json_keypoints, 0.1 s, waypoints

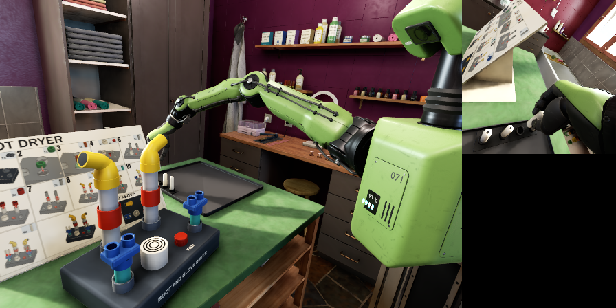R 565 -592 117, 0 0 -100, 100 3 0, 8, tips 15 36 124, 24 58 125, 6 60 125, -10 41 59. Base. Camera 477 343 431, -19 -94 -30, -98 18 7
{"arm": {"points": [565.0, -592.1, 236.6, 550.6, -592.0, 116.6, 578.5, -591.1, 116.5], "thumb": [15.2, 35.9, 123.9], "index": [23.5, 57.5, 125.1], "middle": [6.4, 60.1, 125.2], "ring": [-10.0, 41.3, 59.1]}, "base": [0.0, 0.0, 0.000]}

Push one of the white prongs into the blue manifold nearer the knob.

{"arm": {"points": [564.7, -592.2, 317.3, 554.2, -592.4, 197.4, 574.1, -590.6, 197.3], "thumb": [16.1, 41.5, 122.8], "index": [22.9, 54.9, 124.4], "middle": [6.4, 58.0, 124.3], "ring": [-10.0, 41.5, 58.7]}, "base": [-0.4, 0.0, 0.000]}
